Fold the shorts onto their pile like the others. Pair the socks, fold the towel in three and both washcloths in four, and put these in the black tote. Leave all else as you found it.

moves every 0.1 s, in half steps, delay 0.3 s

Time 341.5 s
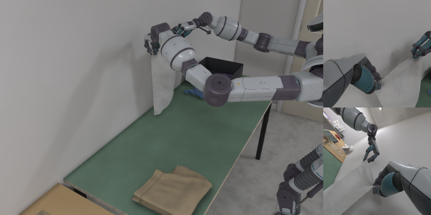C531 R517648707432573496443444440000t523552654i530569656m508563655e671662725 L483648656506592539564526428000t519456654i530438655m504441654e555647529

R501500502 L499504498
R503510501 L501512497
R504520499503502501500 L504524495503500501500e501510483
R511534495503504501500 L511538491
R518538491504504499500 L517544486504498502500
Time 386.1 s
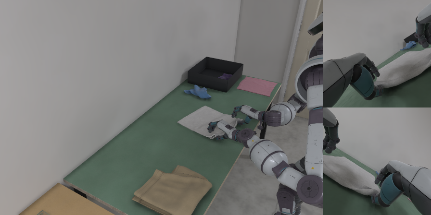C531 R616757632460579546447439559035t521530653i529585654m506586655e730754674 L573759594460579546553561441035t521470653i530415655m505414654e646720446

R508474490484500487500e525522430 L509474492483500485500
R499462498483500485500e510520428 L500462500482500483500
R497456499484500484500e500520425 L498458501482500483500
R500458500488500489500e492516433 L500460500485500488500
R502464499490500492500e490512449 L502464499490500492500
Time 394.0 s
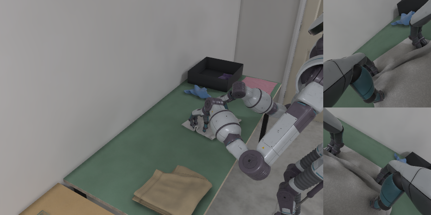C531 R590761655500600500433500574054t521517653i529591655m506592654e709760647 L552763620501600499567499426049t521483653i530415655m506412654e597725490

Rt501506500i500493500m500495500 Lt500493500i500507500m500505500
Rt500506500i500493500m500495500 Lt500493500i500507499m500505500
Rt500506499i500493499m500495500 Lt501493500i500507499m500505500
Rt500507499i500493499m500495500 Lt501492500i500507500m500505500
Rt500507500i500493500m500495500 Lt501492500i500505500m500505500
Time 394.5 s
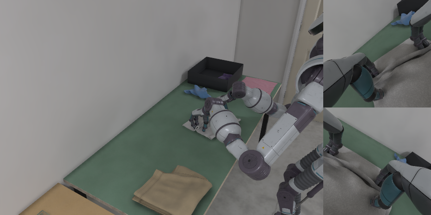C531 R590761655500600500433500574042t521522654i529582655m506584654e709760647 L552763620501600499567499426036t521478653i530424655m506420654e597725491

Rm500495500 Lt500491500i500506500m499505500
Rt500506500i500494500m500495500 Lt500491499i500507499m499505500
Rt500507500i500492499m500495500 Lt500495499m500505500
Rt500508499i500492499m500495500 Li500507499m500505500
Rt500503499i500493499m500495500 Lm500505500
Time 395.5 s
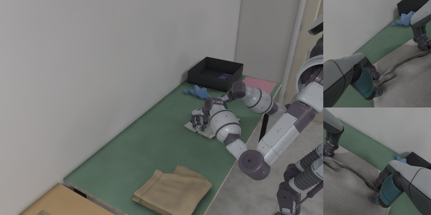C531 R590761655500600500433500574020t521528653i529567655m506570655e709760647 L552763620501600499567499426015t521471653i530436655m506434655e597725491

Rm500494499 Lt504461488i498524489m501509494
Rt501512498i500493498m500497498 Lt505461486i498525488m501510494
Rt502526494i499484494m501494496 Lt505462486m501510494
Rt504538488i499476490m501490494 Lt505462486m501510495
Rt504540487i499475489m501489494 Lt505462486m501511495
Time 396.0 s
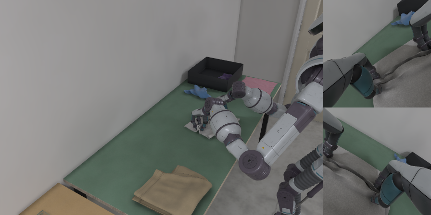C531 R590761655500600500433500574017t521528654i530567655m506564655e709760647 L552763620501600499567499426006t521466653i531440654m506439653e597725491

Rm501488494
Rt505538486i499475489 Lt505461486m502512495
Rt505539486i499474488m501486494
Rt505540486 Lm501512494
Rt505541485m501485493
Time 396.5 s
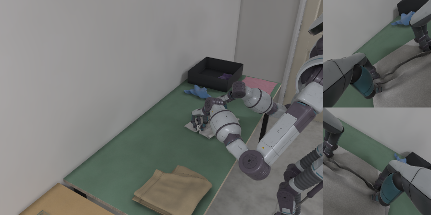C531 R590761655500600500433500574009t521534653i529562655m506564654e709760647 L552763620501600499567499426004t520465653i530440654m505440654e597725491

Rt505542484
Rm503487493
R500508500499500498500
hold
Rt505543484
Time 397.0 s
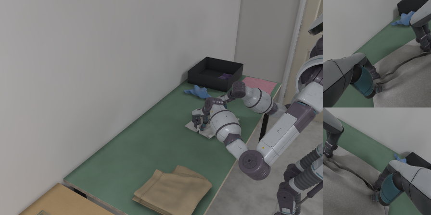C531 R590761655500600500433500574007t521534654i530561654m503561654e709760647 L552763620501600499567499426005t521465653i530440654m511440655e597725491

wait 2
R500500500 L500498500
R500490500 L500488500
R500476500501500502500 L500476500
R500462500 L499464498501500502500
R500452500 L500454500
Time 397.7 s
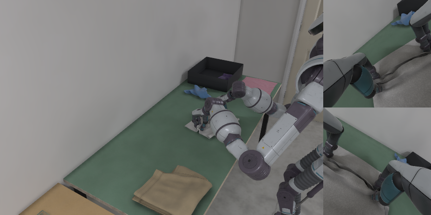C531 R590760655501600499433501574007t521534654i530561654m503561654e708760647 L552763620501600499567499426005t521465653i530440654m511440655e597725491

R500448500 L500450500
R500448500503498501500 L500448500504498502500
R498448501505496504500e479490519 L499448498505498504500e487484494
R498448504506496506500 L502448499505498504500e488484493
R499448506506496506500 L500446500506496506500e489486498
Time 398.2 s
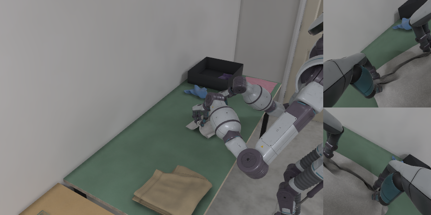C531 R590751655500600500433500574007t521534654i530561654m503561655e704759647 L552753620500600500567500426004t521465653i530440654m511440655e594722491

R497448507505496504500 L500448500506496506500
R494450506505496504500 L497450499506496506500
R492448510505496504500 L496448501503496505500
R492450510506496506500 L497450502505496504500
R493452512506498506500 L497452502506498506500
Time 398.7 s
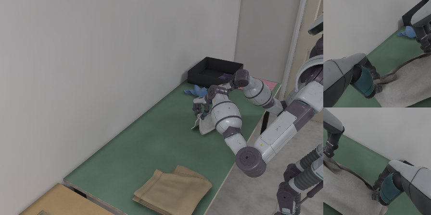C531 R590738656496600504430494572006t521535654i530561654m503561655e698757652 L552740620496600505569506428004t521465653i530440654m511439655e592719490

R492458510505498504500 L497458499503498505500
R494466509504498502500 L497466499503498505500
R496476505502498503500 L498476501
R498488504501498502500 L498490501
hold
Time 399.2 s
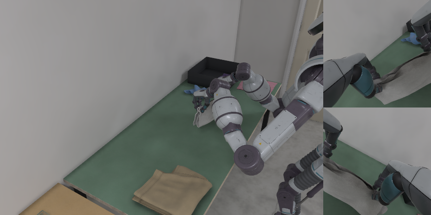C531 R588725659491599509429488569006t521535654i530561654m503561655e692753655 L550727621491599509571512431004t521464653i530440654m511439655e589717491

hold
hold
hold
hold
hold
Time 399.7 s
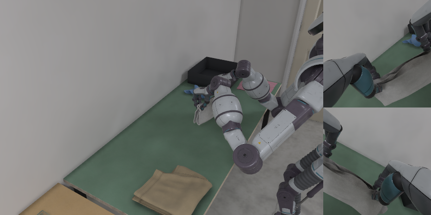C531 R587722660490599509428486568006t522535654i530561655m503561655e690752656 L550724621490599509571514431004t521464653i530440654m511439655e588716491

hold
hold
hold
hold
hold
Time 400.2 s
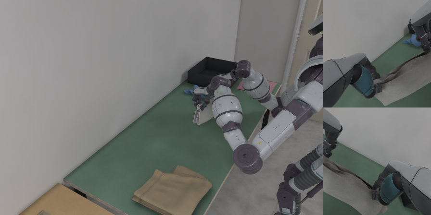C531 R587722659490599509428486568006t522535654i530561655m503561655e690752656 L550724621490599509571514431004t521464653i530440654m511439655e588716491

hold
hold
hold
hold
hold
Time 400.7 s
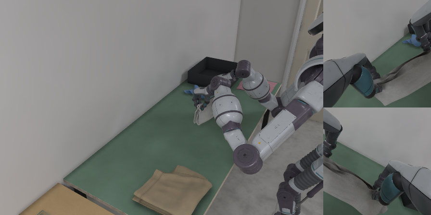C531 R587722659490599509428486568006t522535654i530562655m503561655e690752656 L550724621490599509571514431004t521464653i530440654m511439655e588716491

E496501
E478503
E448507
E413511
E381515
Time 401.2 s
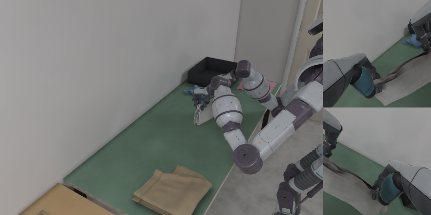C531 R587722659490599509428486568006t522535654i530562655m503561655e690752656 L550724621490599509571514431004t521464653i530440654m511439655e588716491

E358517
E347519
E350518
E366517
E393513
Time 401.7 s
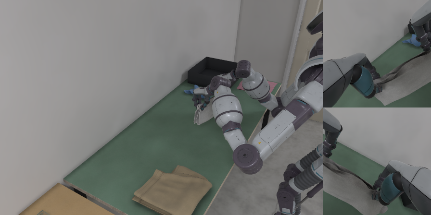C531 R587722659490599509428486568006t522535654i530562655m503561655e690752656 L550724621490599509571514431004t521464653i530440654m511439655e588716491

E430509
hold
hold
hold
hold
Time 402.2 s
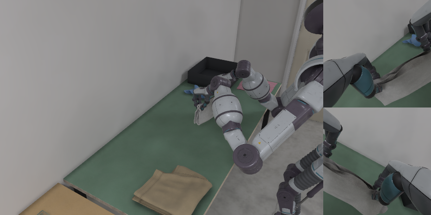C531 R587722659490599509428486568006t522535654i530562655m503561655e690752656 L550724621490599509571514431004t521464653i530440654m511439655e588716491

hold
hold
Re503498508
Re503490536
Re505478570
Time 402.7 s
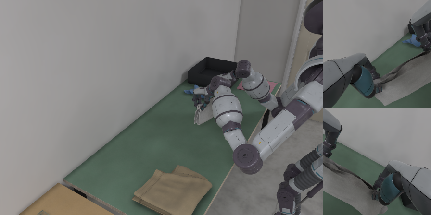C531 R587722659490599509428486568006t522535654i530562655m503561655e690752656 L550724621490599509571514431004t521464653i530440654m511439655e588716491

R501500504e506466592 L500500500
R501498504e504458596
Re502454595
R502498502e502450593
Re499446589
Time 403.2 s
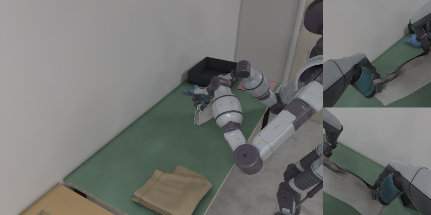C531 R587723659490599510428486568006t522535654i530562655m503561655e691749667 L550724621490599509571514431004t521464653i530440654m511439655e588716491

R501496504e499442585
R501498504498500500500e498438579
Re498434577
Re495430574
R500500502500500500500e494430570
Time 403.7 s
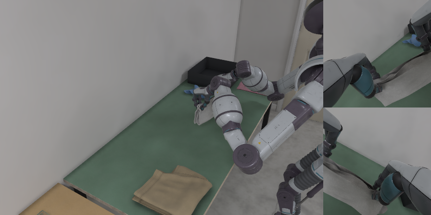C531 R587723659490599510428486568006t522535654i530562655m503561655e691736689 L550724621490599509571514431005t521464653i530440654m511439655e588716491

R500498502e494426566
Re493424562
Re494428554
R500498502498500500500e497452535
hold
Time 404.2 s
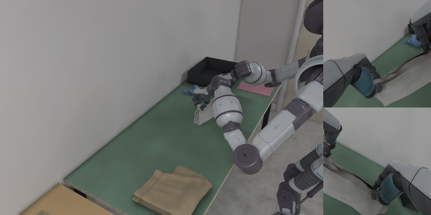C531 R587723659490599511428485568006t522535654i530562655m503561655e689719707 L550724621490599509571514431005t521464653i530440654m511439655e588716491

hold
hold
R498492510500500502500 L497492505502498502500
R493486519503498504500 L496484513505496503500
R487476532505496505500 L493476523505494507500
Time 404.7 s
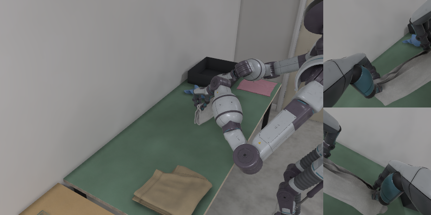C531 R587722659490599510428486568006t522535654i530562655m503561655e688709714 L550724621490599509571514431005t521464653i530440654m511439655e588716491

R484470541507494507500 L492470529505494509500t505461485
R481462549507492509500 L489464536508494511500
R479458552508492511500e525466531 L490460540510492511500
R478456554508492513500e525464533 L490458542510492511500
R478456554510492513500 L490456542508492511500
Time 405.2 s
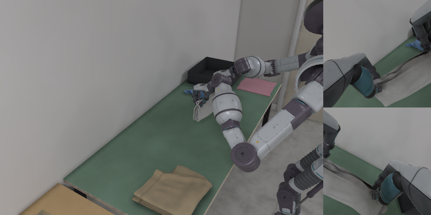C531 R584718666486598513427481565006t522535654i530562655m503561655e690707717 L549719626485598513573519435004t521464653i530440654m511439655e587718496

R479460552510492511500 L490462538508492511500
R481462547507492509500 L489464534508492511500
R485470537505494507500 L492474526507494507500
R490478528505496507500 L495480519505496505500
R494488515 L495490509
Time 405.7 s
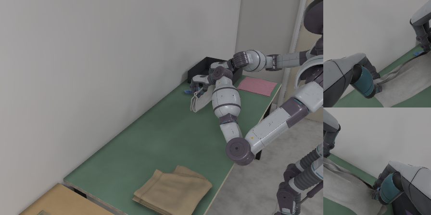C531 R578707678477595519425470559006t522536654i530562655m503561655e695699723 L545709636476595518576530442004t520464653i530440654m511439655e584720508

hold
R500498502
L500500498
hold
E502499
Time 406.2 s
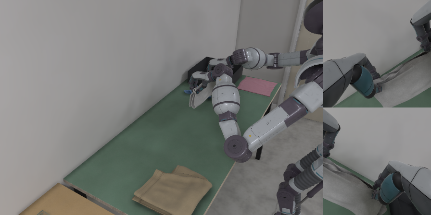C531 R576704683473594520424466556005t522536654i530562655m503561655e698697726 L544706640473594520576534445004t520464653i530440654m511438656e583720514

E517496
E545491
E580484
E614478
E638472
E651470
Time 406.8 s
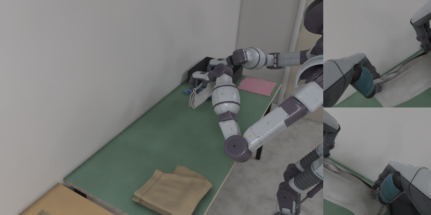C531 R576704683473594520424466556005t522536654i530562655m503561655e698697726 L544706640473594520576534445004t520464653i530440654m511438656e583720514

E651470
E638472
E613477
E579484
hold
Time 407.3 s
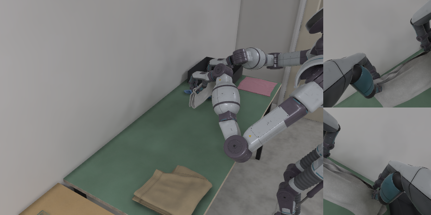C531 R576704683473594520424466556005t522536654i530562655m503561655e698697726 L544706640473594520576534445004t520464653i530440654m511438656e583720514

hold
hold
hold
hold
hold
